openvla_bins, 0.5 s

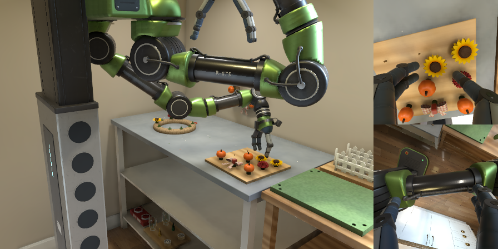R 86 -217 777, -2 95 30, 90 15 -42, 126, tips 0 -75 146, 12 74 147, -12 74 147. L 320 110 1363, -1 95 30, 28 29 -91, 60, tips 0 39 145, 12 -38 147, -12 -38 146. Base. Camera 1371, 1 -96 -30

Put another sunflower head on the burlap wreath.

128 128 128 128 128 128 255 128 128 128 128 128 128 128 128 128 128 138 132 128 128 128 122 128 128 128 128 128 128 128 128 128 128 128 128
